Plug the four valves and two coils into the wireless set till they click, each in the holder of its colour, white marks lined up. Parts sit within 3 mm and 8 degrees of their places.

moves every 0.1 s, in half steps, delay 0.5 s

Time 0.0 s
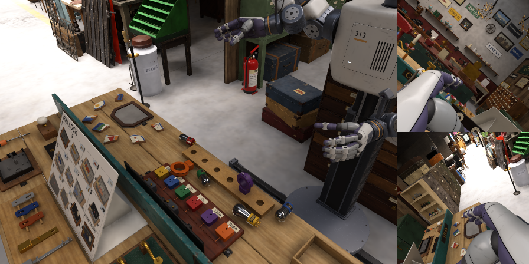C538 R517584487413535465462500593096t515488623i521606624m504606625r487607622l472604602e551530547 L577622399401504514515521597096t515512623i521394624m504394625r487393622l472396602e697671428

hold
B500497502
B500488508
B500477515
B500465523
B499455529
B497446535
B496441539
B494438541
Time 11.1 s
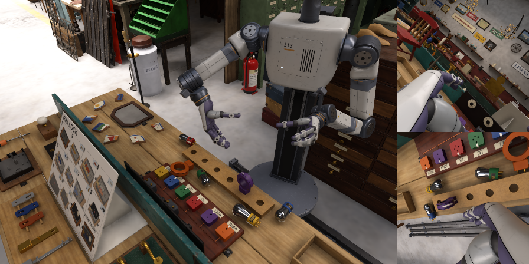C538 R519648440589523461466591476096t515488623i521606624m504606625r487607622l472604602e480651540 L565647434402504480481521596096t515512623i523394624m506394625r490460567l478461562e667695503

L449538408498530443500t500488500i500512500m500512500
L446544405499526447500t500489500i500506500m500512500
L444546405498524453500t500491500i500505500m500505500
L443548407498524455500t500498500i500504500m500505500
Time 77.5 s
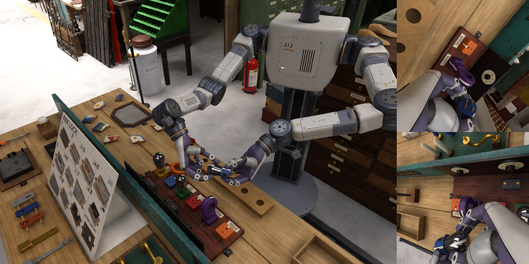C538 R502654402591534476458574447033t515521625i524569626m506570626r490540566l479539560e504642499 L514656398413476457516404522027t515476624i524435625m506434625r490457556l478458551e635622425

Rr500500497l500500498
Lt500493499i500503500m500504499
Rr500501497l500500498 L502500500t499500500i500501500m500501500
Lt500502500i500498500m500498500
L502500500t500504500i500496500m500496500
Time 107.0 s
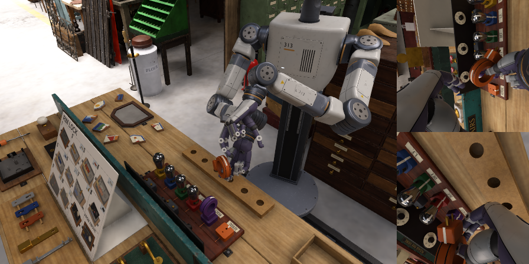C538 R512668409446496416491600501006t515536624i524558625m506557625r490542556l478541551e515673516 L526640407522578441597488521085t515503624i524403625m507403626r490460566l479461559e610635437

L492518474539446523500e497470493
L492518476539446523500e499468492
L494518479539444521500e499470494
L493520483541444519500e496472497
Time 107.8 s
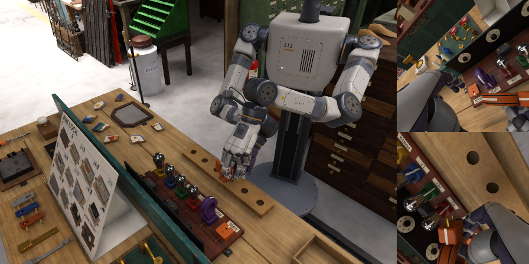C538 R512670409440499420486598509006t514537624i523558626m506558626r490543556l478542551e517672513 L521648398506599512557487581085t515503624i524403625m507403626r490460566l479461559e605627438

Rt501512496i499493497m500493496 L498516498541442509500e498470498
L498514502537446507500e496474499
L497512504532454504500e498478502
L499508504524468502500e498486502
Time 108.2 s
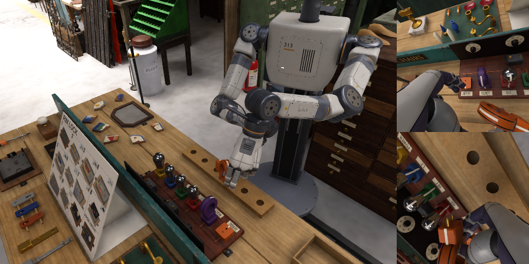C538 R512670409440499420486599509006t514537624i523558626m506558626r490543556l478542551e517672513 L519652396488593535529469591085t515503624i524403625m507403626r490460566l479461559e604622438

L500502502512484502500
hold
hold
L496510513500500502500
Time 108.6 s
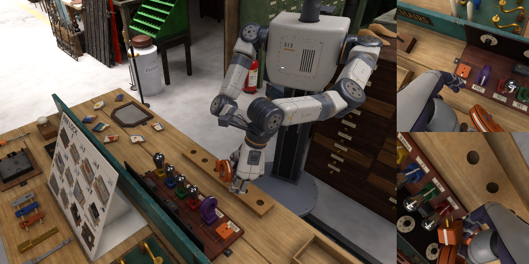C538 R512670409440499420486599509006t514537624i523558625m506558625r490543556l478542551e517672513 L517654397465579550497446584085t515503624i524403625m507403626r490460566l479461559e603616438

L491520527501500504500
L490524533501498506500
L490522533
L489520530
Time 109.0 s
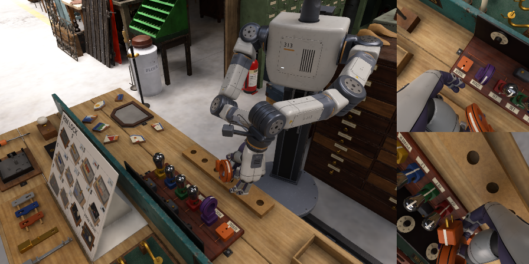C538 R512670409440499420486599509006t514537624i523558625m506558625r490543556l478542551e517672513 L517655397459575552488439578085t515503624i524403625m507403626r490460566l479461559e603616438

L487518526
L491512517
hold
hold
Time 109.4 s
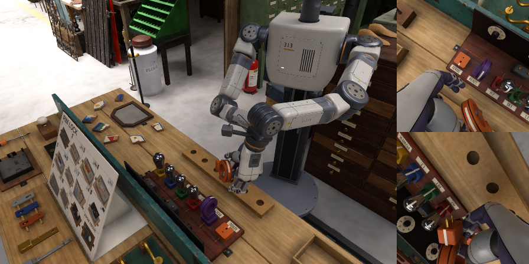C538 R512670409440499420486599509006t514537624i523558625m506558625r490543556l478542551e517672513 L515658402456573552490439578085t515503624i524403625m507403626r490460566l479461559e607622436

hold
hold
Lt500495500i500505500m500504500
Rt502512496 L500500502
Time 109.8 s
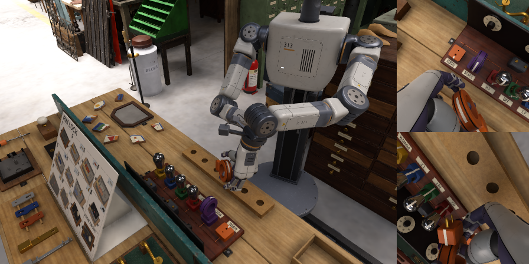C538 R512670409440499420486599509006t514537624i523558625m506558625r490543556l478542551e517672513 L513661407456573552490439578085t515503624i524403625m507403626r490460566l479461559e607624436

Lt500495500i500505500m500504500
Lt500495500i500505500m500505500
Lt500495500i500505500
Lt500495500i500505500m500505500
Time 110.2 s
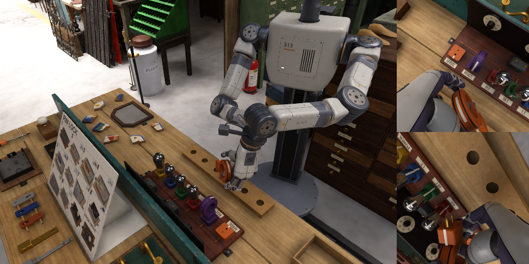C538 R512670409440499420486599509006t514537624i523558625m506558625r490543556l478542551e517672513 L513661407456573552490439578083t515502624i524404625m507404626r490460566l479461559e607624436

Lt500501500i500499500m500505500
Lt500499500i500501500m500500499
Lt500492500i500504500m500502499r500500499
Lt501486500i499507500m500505499r500500497l500499498
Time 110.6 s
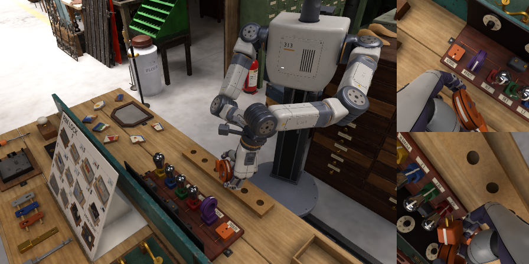C538 R512670409440499420486599509006t515537624i523558625m506558625r490543556l478542551e517672513 L513661407456573552490439578070t515495624i524411625m507411626r490460566l479461559e607624436

Lt501484499i499508500m500507499l501500497
Lt501485500r500500497l501499497
Lt500485499i500509500m499508499r500500497l501499498
Lr500500497l500500498
Lr500500497l500500498
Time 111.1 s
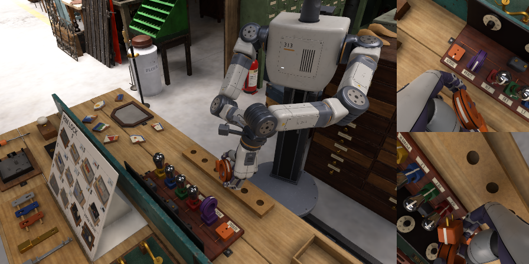C538 R512670409440499420486599509006t515537624i523558625m506558625r490543556l478542551e517672513 L513661407456573552490439578068t515494624i524411625m507412625r490460565l479461559e607624436

Rt500506498i500497499m500496499
Rt501500500i500500501m500499500 Lr500499497l500499498
R502500502t500498500i500502500m500502500
Rt500496500i500504500m500504500
